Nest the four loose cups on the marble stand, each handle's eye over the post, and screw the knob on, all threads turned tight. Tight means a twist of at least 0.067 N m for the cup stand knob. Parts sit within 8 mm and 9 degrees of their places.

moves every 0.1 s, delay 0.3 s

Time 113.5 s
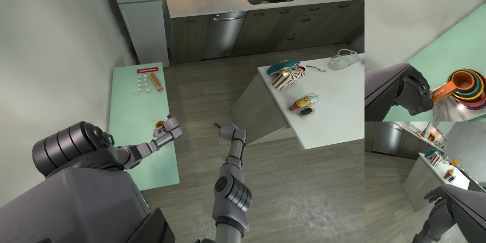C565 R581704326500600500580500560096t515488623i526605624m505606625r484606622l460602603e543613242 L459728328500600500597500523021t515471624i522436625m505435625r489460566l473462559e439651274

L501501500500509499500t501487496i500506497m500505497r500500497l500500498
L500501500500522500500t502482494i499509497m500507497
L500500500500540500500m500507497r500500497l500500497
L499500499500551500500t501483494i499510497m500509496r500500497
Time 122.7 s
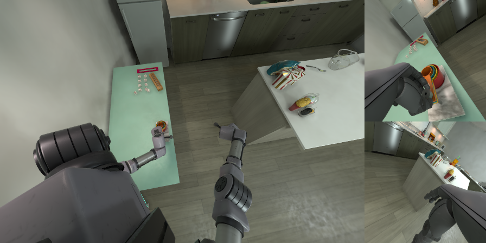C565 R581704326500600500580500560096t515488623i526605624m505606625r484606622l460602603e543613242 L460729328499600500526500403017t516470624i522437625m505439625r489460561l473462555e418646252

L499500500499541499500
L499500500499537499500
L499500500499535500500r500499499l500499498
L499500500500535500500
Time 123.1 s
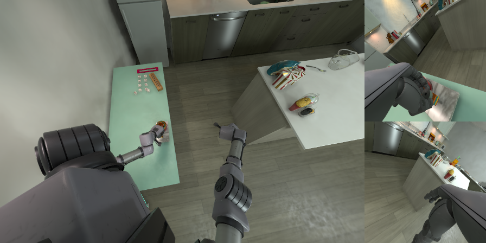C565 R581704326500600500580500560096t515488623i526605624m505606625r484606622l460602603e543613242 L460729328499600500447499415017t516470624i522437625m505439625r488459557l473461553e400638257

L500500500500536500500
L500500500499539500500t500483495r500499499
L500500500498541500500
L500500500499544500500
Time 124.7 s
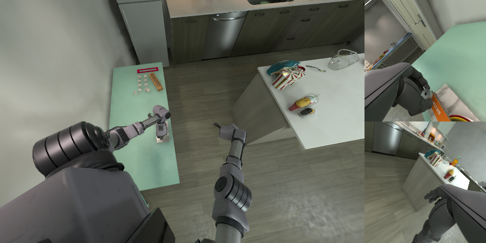C565 R581704326500600500580500560096t515488623i526605624m505606625r484606622l460602603e543613242 L460729328501600500509500600017t514471624i522438625m505439625r488457556l472460551e422644295

hold
hold
hold
hold
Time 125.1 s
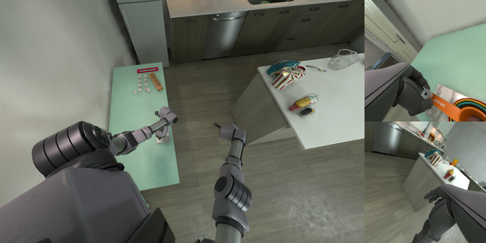C565 R581704326500600500580500560096t515488623i526605624m505606625r484606622l460602603e543613242 L460729328500600500542500591017t514471624i522438625m505439625r488457556l472460551e433648290

hold
L499499501
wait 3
L500499500500499500500t502489497i500506498m500505498
L500499500500497500500t500498500i500501500m500501500
L500499500500496500500t500501500i500499500m500499500
L500499500500495500500
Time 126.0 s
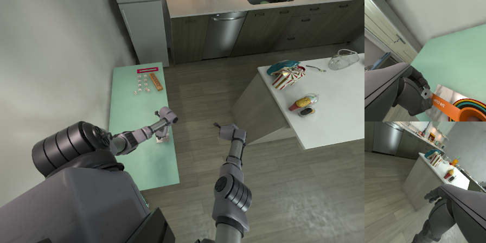C565 R581704326500600500580500560096t515488623i526605624m505606625r484606622l460602603e543613242 L460729328499600500542500591017t514470624i522437625m505439625r488457556l472460551e433647290

L500500500500492500500i500499500m500499500
L500500500500486499500t500500499i500499500
L500500501500470499500t500504500i500496500m500496500
L499500501500455500500t500508500i501493500m500491500r500502504l500501503
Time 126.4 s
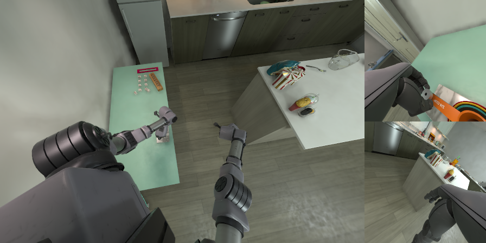C565 R581704326500600500580500560096t515488623i526605624m505606625r484606622l460602603e543613242 L460729328499600500535500594021t514473624i522436625m505437626r488457556l472460551e432647291

L499499501500448500500t501506501r500503506l500501504
L500499499500446499500t501502500r500502507l500501504
L500500499500446499500r500501506l500501505
L500500500500446499500i500499500r500500504l500501504
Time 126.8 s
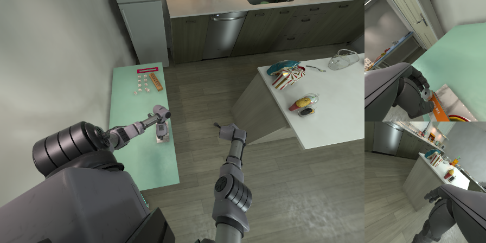C565 R581704326500600500580500560096t515488623i526605624m505606625r484606622l460602603e543613242 L460729328499600500486500599033t514478624i523430625m505430626r488459558l473461552e422644295

L500500500500446499500l500501503
L499500499501445499500
L500500499501446499500l500500501
L500501499501447499500
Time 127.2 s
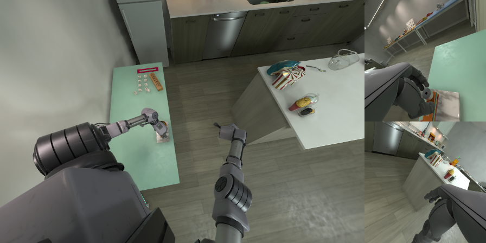C565 R581704326500600500580500560096t515488623i526605624m505606625r484606622l460602603e543613242 L460729328499600500414499552036t515478624i523428625m505427626r489460565l473462558e399633294

L500500500501453499500
L500500499501457499500
L501500500502459500500
L501500500502462500500
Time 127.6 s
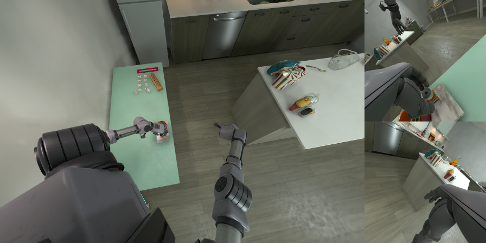C565 R581704326500600500580500560096t515488623i526605624m505606625r484606622l460602603e543613242 L460729328499600499401499487036t515478624i523428625m505427626r489460566l473462559e392631284

L501500499501464500500
L501500499501463500500
L502500499502461500500
L501500499502460501500
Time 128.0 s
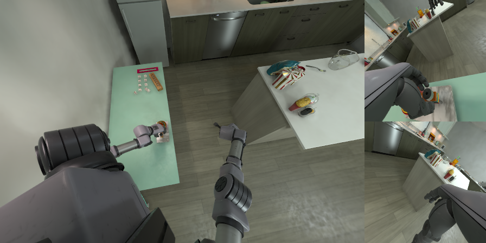C565 R581704326500600500580500560096t515488623i526605624m505606625r484606622l460602603e543613242 L459729328500600499424499435036t515478624i523428625m505427626r489460566l473462559e394635266

L501500500501456501500
L501500501501450500500
L501500501501446500500
L500500500501446501500
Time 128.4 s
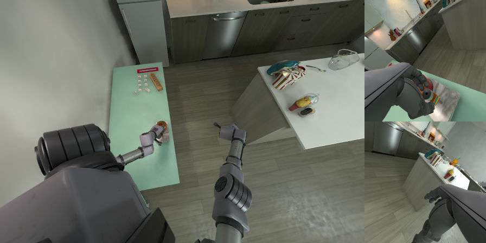C565 R581704326500600500580500560096t515488623i526605624m505606625r484606622l460602603e543613242 L460728328500600499472499404036t515478624i523428625m505427626r489460566l473462559e402639255

L501500500500445501500
L501500500500446501500
L501500500500446501500
L500500499499446501500
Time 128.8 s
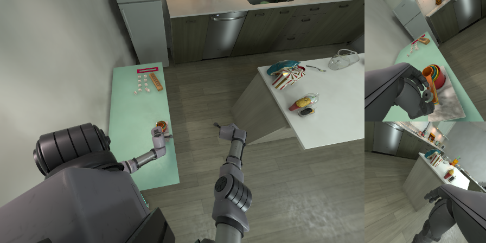C565 R581704326500600500580500560096t515488623i526605624m505606625r484606622l460602603e543613242 L460729328501600500547500412036t515478624i523428625m505427626r489460566l473462559e418646252

L500500500499446500500
L501499501499446500500
L501499500499457501500
L500499500498473501500
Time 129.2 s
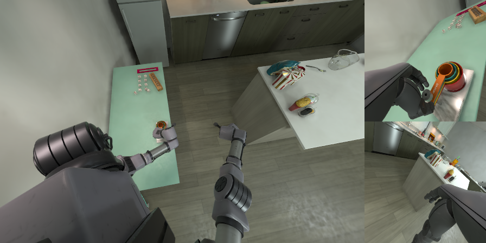C565 R581704326500600500580500560096t515488623i526605624m505606625r484606622l460602603e543613242 L460729328501600501598499482036t515478624i523428625m505427626r489460566l473462559e436651265

L500501499498487500500
L500500500499495500500
hold
L500500500
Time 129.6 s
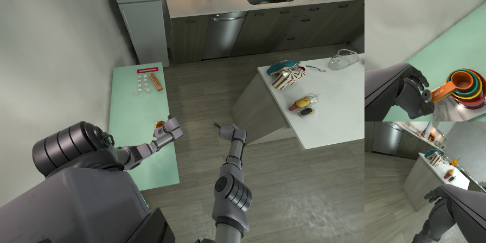C565 R581704326500600500580500560096t515488623i526605624m505606625r484606622l460602603e543613242 L460728328500600500597500524036t515478624i523428625m505427626r489460566l473462559e439651273

Li500501500m500501500
L500500500500501500500t500497501i500504500m500505500
L500500500500502500500t500496501i499505500m500506500
L500500499500503500500t500496500i499505500m500506500
L500500499500503500500t500494500i499505500m500506500
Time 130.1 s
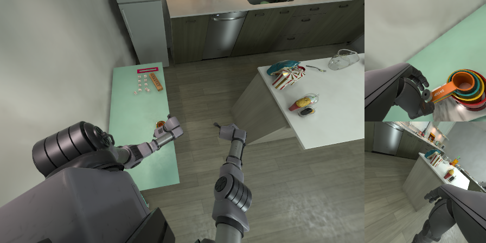C565 R581704326500600500580500560096t515488623i526605624m505606625r484606622l460602603e543613242 L460728328500600500596500527035t515478624i523428625m505428626r489460566l473462559e440651275

L500501500500503500500t500494500i499506500m500506500
L500501500500503499500i499506500m500506500
L500500500500506499500t500499499i500501499m500502499
L500500500500510500500t501492497i500504498m500504497l500500499
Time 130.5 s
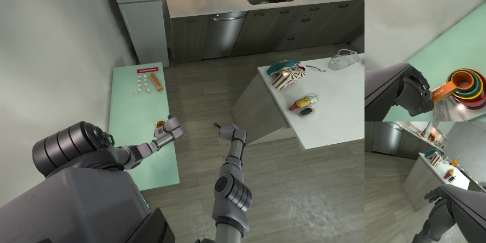C565 R581704326500600500580500560096t515488623i526605624m505606625r484606622l460602603e543613242 L460728328500600500597500523022t515473625i522435626m505436626r489460566l473462559e440651274

L501501500500522500500t501484495i499507497m500507496r500500497l500500497
L500500500500539500500t501480494i499509497m500509496
L499500499500551500500r500500497l500500498
L499500499500555500500i499509498r500500497l500500498
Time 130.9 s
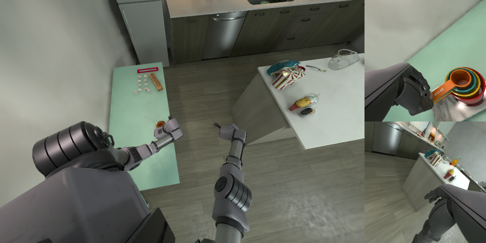C565 R581704326500600500580500560096t515488623i526605624m505606625r484606622l460602603e543613242 L460729328500600500599500514020t515472624i522437625m505438625r489460566l473462559e439651272

L500500500501555500500l500500498
L499500500501555500500r500500497l500500498
L499500500500555499500
L499500500500555499500r500499497l500499498
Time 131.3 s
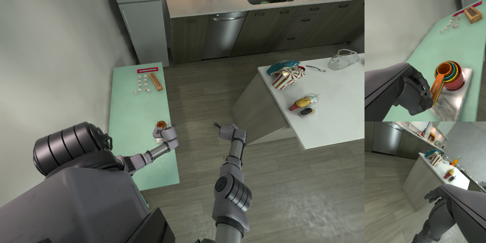C565 R581704326500600500580500560096t515488623i526605624m505606625r484606622l460602603e543613242 L460729328500600499586499450017t515470624i522437625m505438625r489460562l473462556e431650259

L499500500500555499500
L499500500500556499500
L499500500500551499500i499509497r500499499l500499498
L499500500500544499500
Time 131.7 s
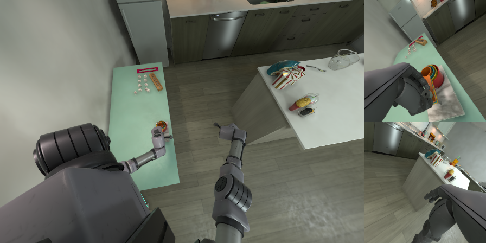C565 R581704326500600500580500560096t515488623i526605624m505606625r484606622l460602603e543613242 L460729328499600499514499401017t515470624i522437625m505438625r488459558l473462553e410643252

L500500500500539499500
L499500501500537499500r500499499l500499500
L499500501500535500500
L499500501499536500500
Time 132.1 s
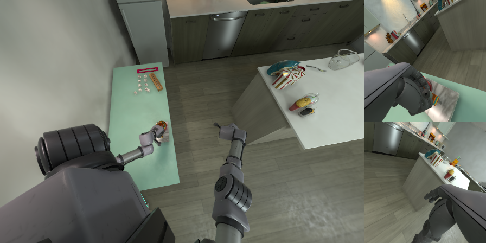C565 R581704326500600500580500560096t515488623i526605624m505606625r484606622l460602603e543613242 L460729328499600500447500415017t515470624i522437625m505438625r488458556l472461551e399638259

L500501501499538500500
L500501500499540500500
L500500500499543500500
L501500500498547500500
